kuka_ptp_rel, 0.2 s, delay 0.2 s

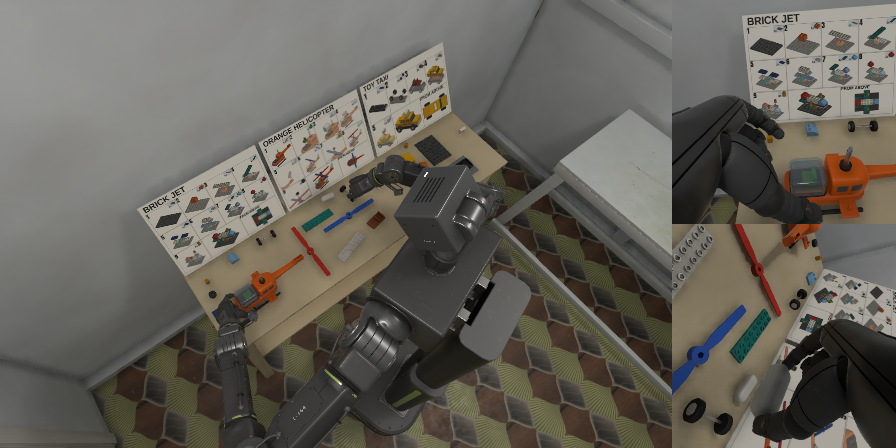R joints -14 43 -1 121 48 -58 -59, 420 -296 153, 42 -28 -86, 37 92 -11, 32, tips 12 8 105, 12 68 105, 5 38 53, -8 35 47, -18 35 43. L joints 19 82 -49 117 70 -17 49, 439 250 224, 2 -59 -81, -100 -1 -1, 47, tips 13 2 104, 13 -79 105, 5 -37 62, -9 -34 55, -18 -33 50. Torso joints 870. Base. Camera 37 393 1404, 26 -38 -89, -80 -59 2

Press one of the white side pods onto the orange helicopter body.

R: PTP_REL {A1 -0.47, A2 0.20, A3 0.45, A4 -0.08, A5 0.53, A6 0.38, A7 -0.37}
R: GRIP(17.4)
L: PTP_REL {A1 -0.18, A2 0.02, A3 0.27, A4 0.46, A5 -1.42, A6 -0.26, A7 1.39}
SET_base({forward 14.3, left 49.3, turn_left 3.53})
